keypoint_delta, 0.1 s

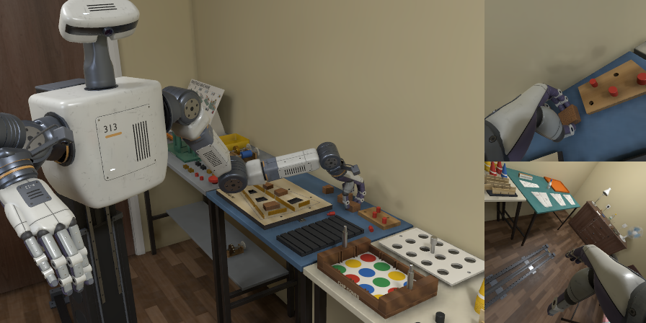R -290 382 634, 0 100 0, 76 0 -65, 96, tips 15 -12 123, 21 106 124, 4 106 125, -13 107 122, -28 104 102. L 351 725 1539, 0 100 0, -82 0 -57, 32, tips 15 -21 124, 24 -69 125, 7 -68 125, -10 -40 66, -21 -39 59. Base. Camera 751, -2 34 94, 100 5 0

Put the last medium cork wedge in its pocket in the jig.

L500500500514500510486500490t502481495i499508498m499509497r500500497l500500497 B500500500
